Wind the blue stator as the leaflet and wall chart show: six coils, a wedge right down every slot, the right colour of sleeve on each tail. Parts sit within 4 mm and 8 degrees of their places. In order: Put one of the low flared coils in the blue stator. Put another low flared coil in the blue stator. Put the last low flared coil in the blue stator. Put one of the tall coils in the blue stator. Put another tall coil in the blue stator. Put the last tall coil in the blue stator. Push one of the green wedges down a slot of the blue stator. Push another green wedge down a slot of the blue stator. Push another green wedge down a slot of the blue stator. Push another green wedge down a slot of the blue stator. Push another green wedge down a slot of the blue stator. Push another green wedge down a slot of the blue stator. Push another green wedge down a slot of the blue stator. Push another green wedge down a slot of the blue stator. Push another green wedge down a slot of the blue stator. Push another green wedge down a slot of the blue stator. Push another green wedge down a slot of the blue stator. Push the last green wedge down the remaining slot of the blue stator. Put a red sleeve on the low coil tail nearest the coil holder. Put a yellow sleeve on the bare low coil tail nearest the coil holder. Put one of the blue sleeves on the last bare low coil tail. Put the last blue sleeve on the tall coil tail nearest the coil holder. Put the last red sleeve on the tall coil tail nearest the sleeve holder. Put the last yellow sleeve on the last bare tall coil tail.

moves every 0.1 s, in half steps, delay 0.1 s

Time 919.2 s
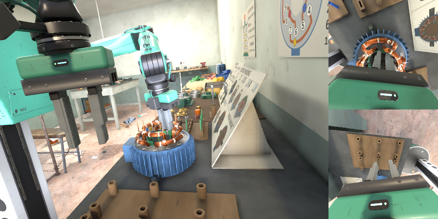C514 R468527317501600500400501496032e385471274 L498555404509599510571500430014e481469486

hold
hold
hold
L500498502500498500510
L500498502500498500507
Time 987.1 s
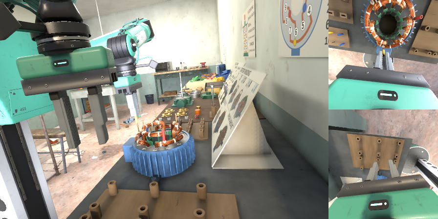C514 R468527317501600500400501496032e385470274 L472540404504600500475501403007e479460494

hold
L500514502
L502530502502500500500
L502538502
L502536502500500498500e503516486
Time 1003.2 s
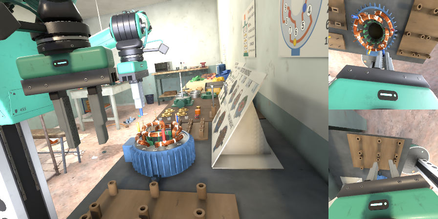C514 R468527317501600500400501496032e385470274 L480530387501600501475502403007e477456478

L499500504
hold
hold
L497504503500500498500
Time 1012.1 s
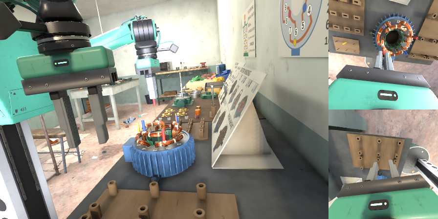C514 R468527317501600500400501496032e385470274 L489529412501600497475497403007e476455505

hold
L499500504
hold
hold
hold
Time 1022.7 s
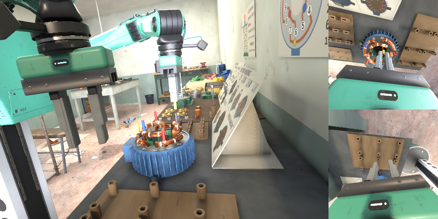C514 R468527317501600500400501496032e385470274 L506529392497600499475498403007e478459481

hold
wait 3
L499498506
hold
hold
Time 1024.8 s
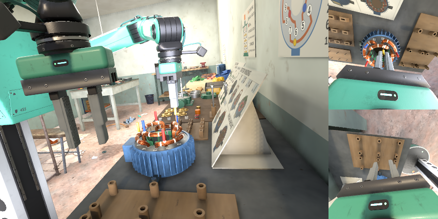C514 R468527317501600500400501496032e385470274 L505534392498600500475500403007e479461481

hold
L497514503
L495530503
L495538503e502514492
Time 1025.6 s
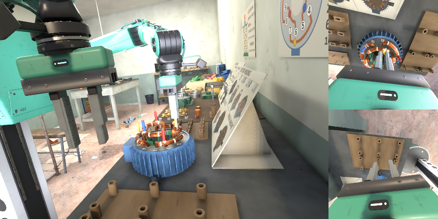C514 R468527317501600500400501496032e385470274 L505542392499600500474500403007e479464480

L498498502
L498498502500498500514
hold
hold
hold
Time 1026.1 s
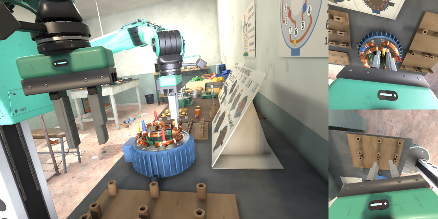C514 R468527317501600500400501496032e385470274 L504542392499600500475500403021e480464480

L499494504
L500480502
L500462502
L499430504
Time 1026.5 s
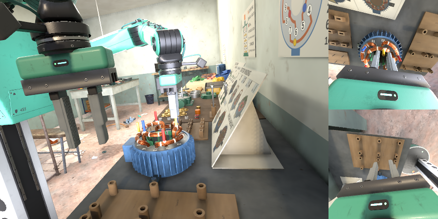C514 R468527317501600500400501496032e385470274 L505540392499600500475500403021e479463480

L501410515e491456514
L501428551e492458547
L503464591
L505488616
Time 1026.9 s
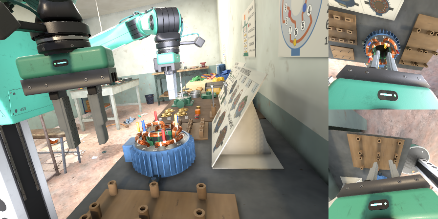C514 R468527317501600500400501496032e385470274 L505526396499600500475500403021e478456485

L506494620e489496606
L503494617500502500500e484496603
L501494617e480500602
L501494617500500500500e474502601
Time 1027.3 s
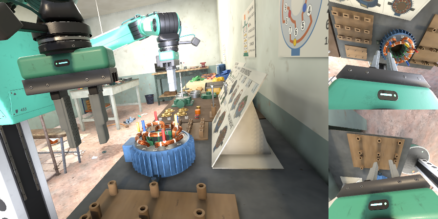C514 R468527317501600500400501496032e385470274 L507524424499600500475500403021e474454514

L503496617e468504597
L505496618
L505494618
L503496615500500498500
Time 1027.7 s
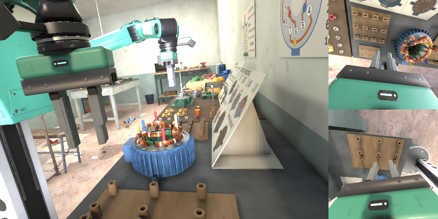C514 R468527317501600500400501496032e385470274 L508523445499600499475499403021e469455530

L503496615e453512582
L502496605e456508568
L501496588
L500502564
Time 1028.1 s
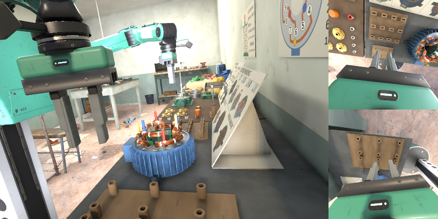C514 R468527318501600500400501496032e385470274 L509523468500600499475499403021e459457548

L501508541
L500510518
L498510508
L498506502
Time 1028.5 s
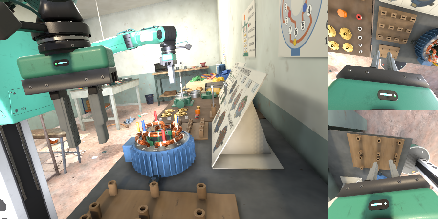C514 R468527317501600500400501496032e385470274 L509525478500600499475499403021e455460554

L498504502
hold
hold
hold
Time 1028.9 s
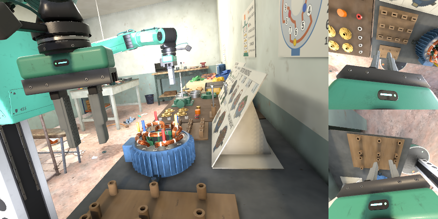C514 R468527317501600500400501496032e385470274 L509526478500600500475500403021e455461554

hold
hold
L498498498
hold
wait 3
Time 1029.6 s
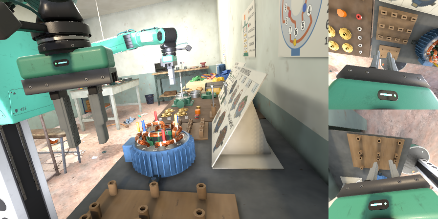C514 R468527317501600500400501496032e385470274 L509526478500600500475500403021e455461554

hold
hold
hold
hold
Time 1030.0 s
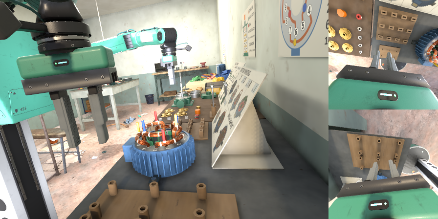C514 R468527317501600500400501496032e385470274 L509526478500600500475500403021e455461554

hold
hold
hold
hold
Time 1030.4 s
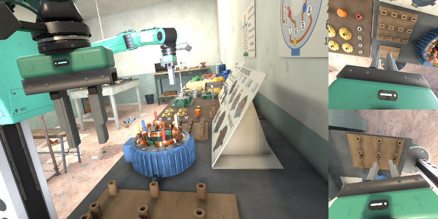C514 R468527317501600500400501496032e385470274 L509526478500600500475500403021e455461554

done
